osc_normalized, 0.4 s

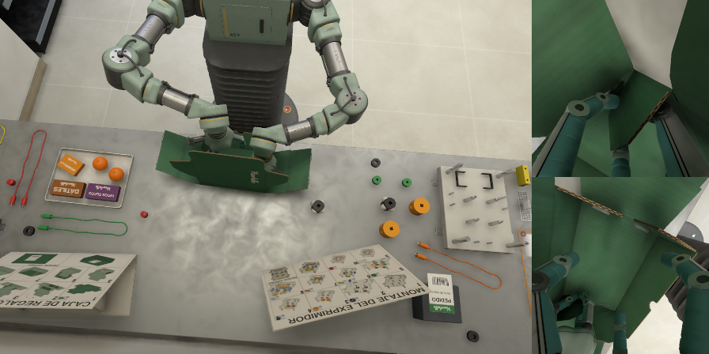R 495 -54 105, 0 0 -100, -98 18 0, 116, tips 0 -66 147, 56 33 147, -59 33 147. L 563 87 20, 22 -1 -98, 96 -16 22, 0, tips 0 7 146, 9 -4 145, -6 -2 146. Base. Camera 912 102 1149, -30 0 -95, -7 100 2

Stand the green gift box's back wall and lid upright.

[-0.043, -0.192, 0.197, 0.092, 0.033, -0.373, -0.39, 0.000, 0.020, 0.004, -0.031, -0.018, 0.003, 0.032, -0.020, 0.002, 0.000, 0.000, 0.000, 0.000, 0.000, 0.000, 1.00, 0.000, 0.000, 0.000, 0.000, 0.000, 0.000, 0.000, 0.000, 0.000, 0.000, 0.000, 0.000]
